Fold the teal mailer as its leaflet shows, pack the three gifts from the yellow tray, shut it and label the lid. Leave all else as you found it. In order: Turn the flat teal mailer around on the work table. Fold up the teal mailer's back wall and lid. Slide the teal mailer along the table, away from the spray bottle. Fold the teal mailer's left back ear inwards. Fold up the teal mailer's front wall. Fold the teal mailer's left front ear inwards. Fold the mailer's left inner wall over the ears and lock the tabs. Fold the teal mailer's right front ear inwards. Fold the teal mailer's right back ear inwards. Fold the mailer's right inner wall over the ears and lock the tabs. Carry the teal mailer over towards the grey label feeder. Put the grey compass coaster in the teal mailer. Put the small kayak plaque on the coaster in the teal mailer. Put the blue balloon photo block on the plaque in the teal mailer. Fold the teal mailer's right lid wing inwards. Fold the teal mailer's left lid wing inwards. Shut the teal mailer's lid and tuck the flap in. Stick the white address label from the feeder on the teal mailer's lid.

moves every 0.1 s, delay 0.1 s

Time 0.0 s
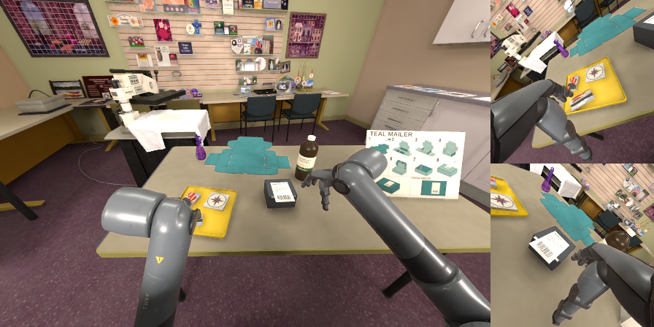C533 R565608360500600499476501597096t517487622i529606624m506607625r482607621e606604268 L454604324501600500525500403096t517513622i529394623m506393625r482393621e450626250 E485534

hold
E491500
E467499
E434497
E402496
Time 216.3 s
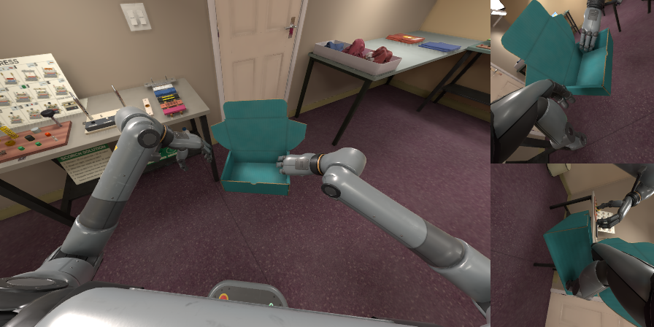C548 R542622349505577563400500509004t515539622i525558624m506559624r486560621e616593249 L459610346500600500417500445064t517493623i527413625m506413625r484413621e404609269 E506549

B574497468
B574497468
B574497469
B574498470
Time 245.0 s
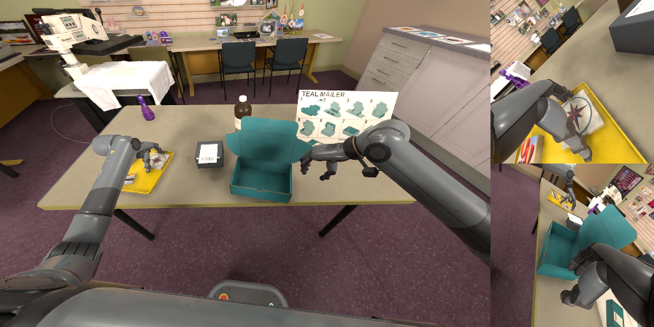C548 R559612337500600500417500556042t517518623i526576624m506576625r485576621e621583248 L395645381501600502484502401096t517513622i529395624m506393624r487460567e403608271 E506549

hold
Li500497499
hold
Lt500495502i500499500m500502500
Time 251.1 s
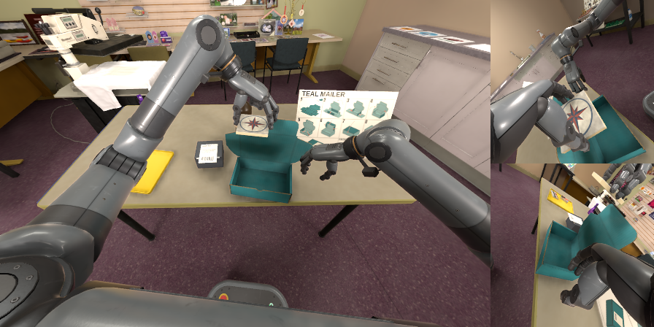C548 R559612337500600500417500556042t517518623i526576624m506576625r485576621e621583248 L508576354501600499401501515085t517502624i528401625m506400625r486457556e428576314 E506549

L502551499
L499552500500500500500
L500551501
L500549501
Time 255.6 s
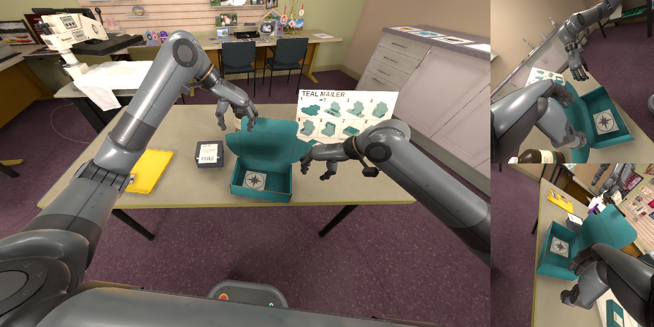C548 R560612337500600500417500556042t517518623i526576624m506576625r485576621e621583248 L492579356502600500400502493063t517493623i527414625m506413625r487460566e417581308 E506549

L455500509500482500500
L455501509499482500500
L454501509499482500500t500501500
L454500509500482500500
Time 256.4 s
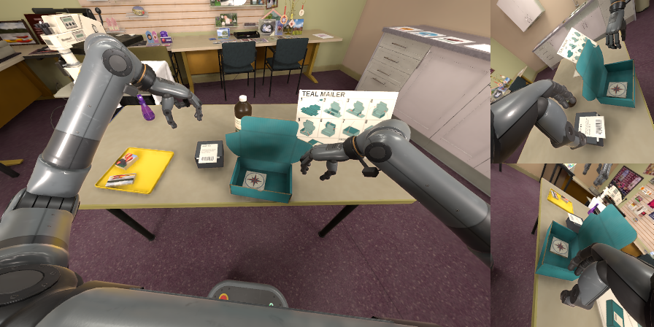C548 R560612337500600500417500556042t517518623i526576624m506576625r485576621e621583248 L451579365502600500419502441064t516493624i527413625m506413625r487460566e395582291 E506549

L454500501500482500500e487503480
L453500499500482500500e489504480
L453500496500482500500
L454500494500482501500
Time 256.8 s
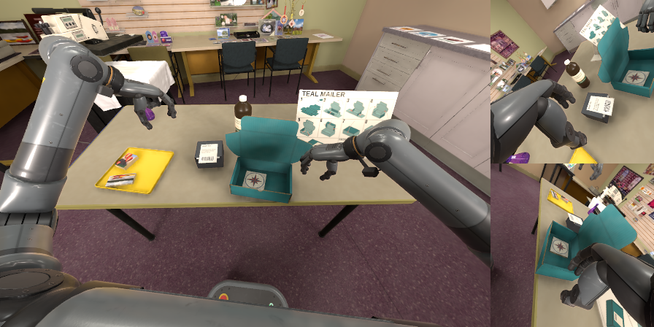C548 R560612337500600500417500556042t517518623i526576624m506576625r485576621e621583248 L430579365503600501439502420064t517493624i527413625m506413625r487460566e389584281 E506549

L454500493500482501500
L454500492500482500500
L453500492499482500500
L453500492499482500500
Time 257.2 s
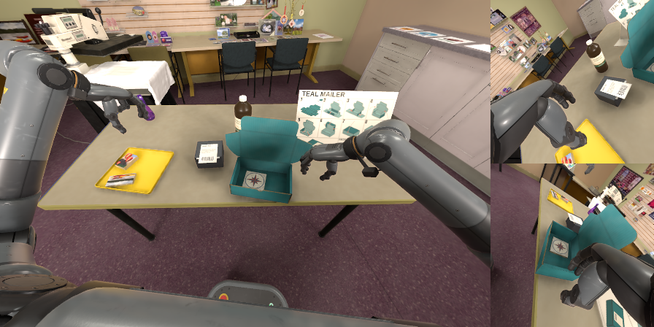C548 R560612337500600500417500556042t517518623i526576624m506576625r485576621e621583248 L410579362502600502464502407064t517493624i527413625m506413625r487460566e385585271 E506549

L454500492500482500500
L454501492500482501500
L453503493500481501500
L454507493499482500500
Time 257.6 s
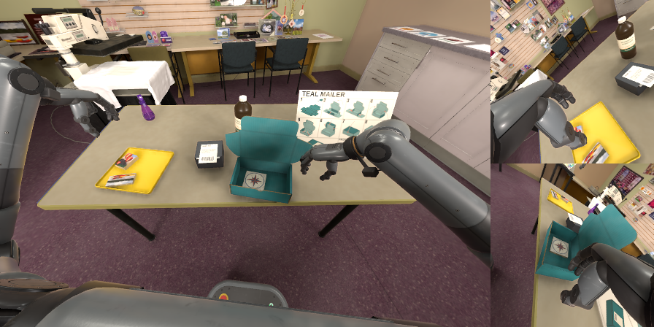C548 R560612337500600500417500556042t517518623i526576624m506576625r485576621e621583248 L389579359501600502491502400064t517493624i527413625m506413625r487460566e382585264 E506549

L459519493499484500500
L465531495500486500500
L477541497500491501500
L489549499500496501500
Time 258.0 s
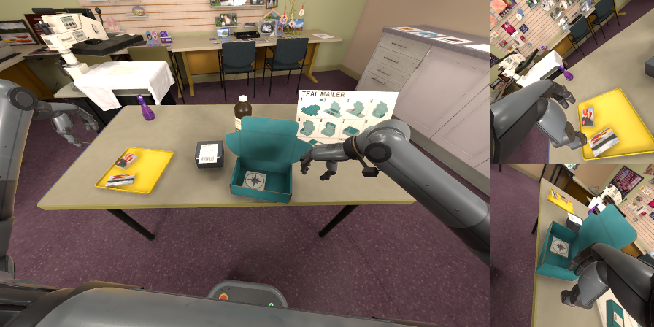C548 R560612337500600500417500556042t517518623i526576624m506576625r485576621e621583248 L372589356502600502514502401064t517493624i527413625m506413625r487460566e382588258 E506549

L497552500
L499552500500499500500
L500552501
L501552501
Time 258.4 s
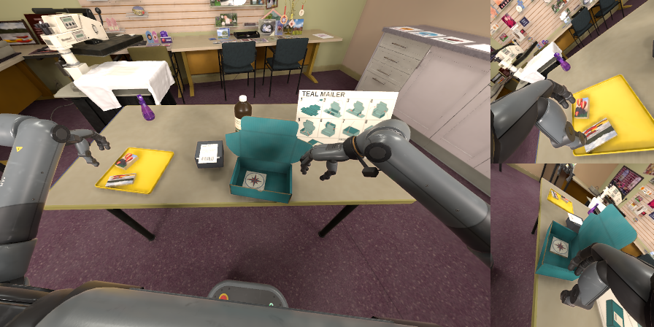C548 R560612337500600500417500556042t517518623i526576624m506576625r485576621e621583248 L370612356501600502517502401064t517493624i527413625m506413625r487460566e387597251 E506549

L501552500
L500548500
L500529500
L500509500
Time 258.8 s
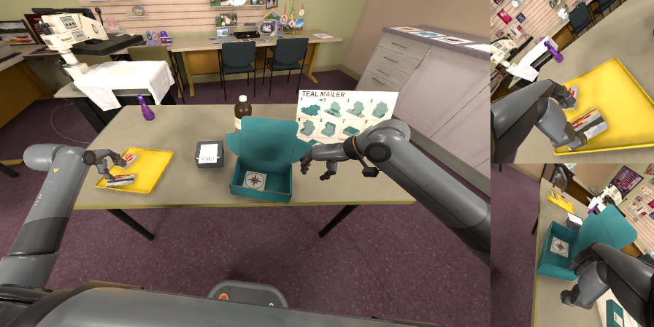C548 R560612337500600500417500556042t517518623i526576624m506576625r485576621e621583248 L370633356501600501517501401064t517493624i527413625m506413625r487460566e392604247 E506549

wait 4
L500499500
hold
hold
hold
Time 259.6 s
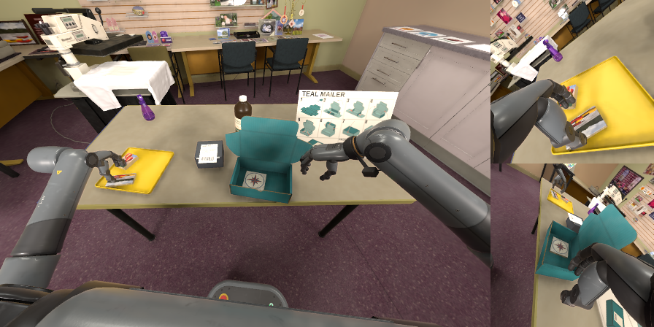C548 R560612337500600500417500556042t517518623i526576624m506576625r485576621e621583248 L370634356501600502517502401064t517493624i527413625m506413625r487460566e392605247 E506549

L497511502500499500500
L494522503500498500500
L495523503500498500500
L498519501
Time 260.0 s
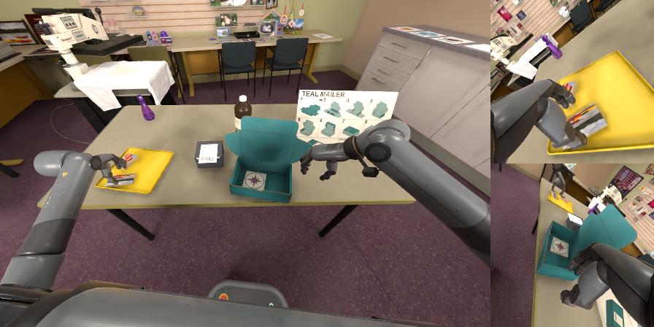C548 R560612337500600500417500556042t517518623i526576624m506576625r485576621e621583248 L368640357501600502519502402064t517493624i527413625m506413625r487460566e393605247 E506549

L499516500
L500514500
L500508500
hold
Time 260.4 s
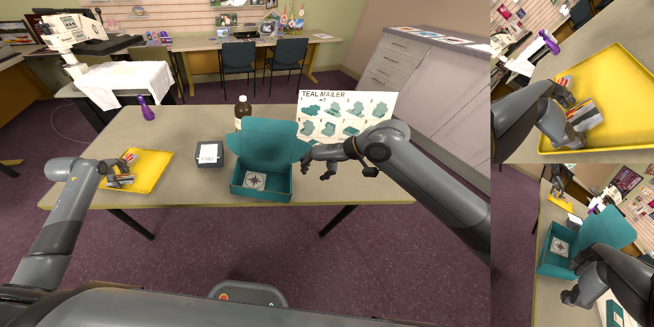C548 R559612337500600500417500556042t517518623i526576624m506576625r485576621e621583248 L368646357501600502519502402064t516494624i527413625m506413625r487460566e395607248 E506549

hold
L500501500
L500498499
hold
hold
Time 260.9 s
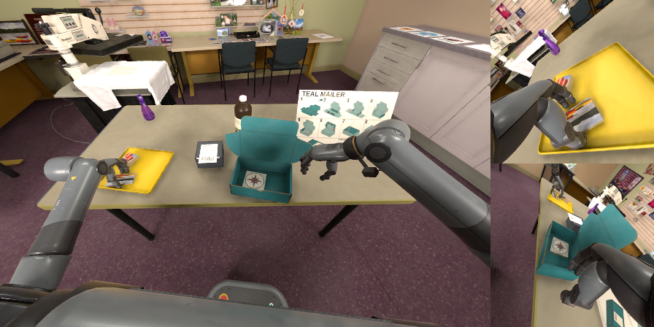C548 R560612337500600500417500556042t517518623i526576624m506576625r485576621e621583248 L368645357501600502519501402064t516494624i527413625m506413625r487460566e395607247 E506549

L500499500
hold
Lt500498500i500502500m500503500
Lt500495500i500504500m500505500
Lm500505500
Lt500496500i500504500m500505500
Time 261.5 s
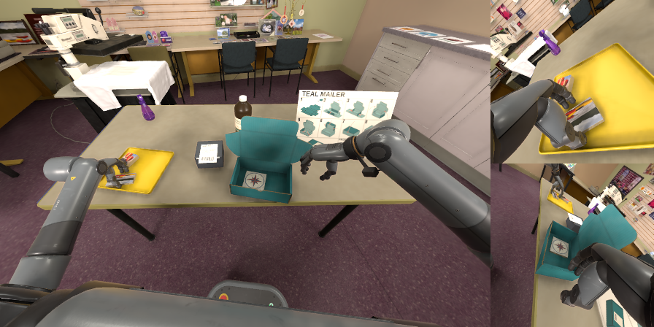C548 R560612337500600500417500556042t517518623i526576624m506576625r485576621e621583248 L368645357501600502519502402060t517492624i527415625m506416625r487460566e395607247 E506549

Lt500496500i500505500m500505500
Lt500496500m500505500
Lt500501500i500505500m500501500
Li500505500
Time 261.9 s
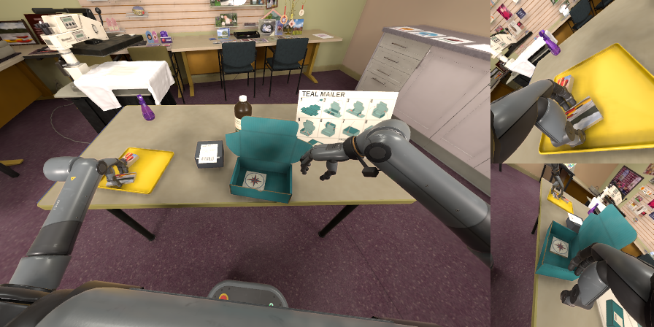C548 R560612337500600500417500556042t517518623i526576624m506576625r485576621e621583248 L368645357501600502519502402052t517488624i527420625m506420625r487460566e395607247 E506549

Lt501500500i500500499m500501500
Lt501492500i500501500m500504499r500500499
Lt501485499i500504500m500507499r500500497
Lt501482498i499507499m500508498
